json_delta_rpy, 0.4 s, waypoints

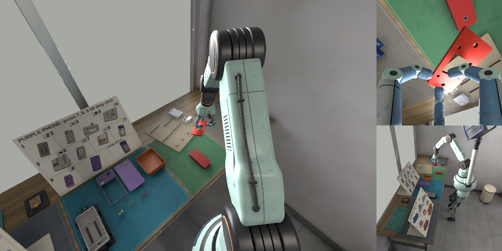R 426 -335 119, 4 1 -100, 88 48 4, 32, tips 0 -22 131, 22 12 131, -22 12 131. Base. Camera 27 155 768, 50 -47 -72, -69 -73 0

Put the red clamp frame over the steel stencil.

{"arm": {"position": {"x": -78.9, "y": -143.1, "z": -28.0}, "rotation": {"roll": 1.5, "pitch": -3.2, "yaw": -17.8}, "grip": 0.12, "thumb": {"thumb_x": 0.0, "thumb_y": 2.1, "thumb_z": -1.1}, "index": {"index_x": -16.0, "index_y": -2.1, "index_z": -8.0}, "middle": {"middle_x": 15.9, "middle_y": -2.3, "middle_z": -8.0}}, "base": {"forward": -0.1, "left": 0.0, "turn_left": 0.0}}
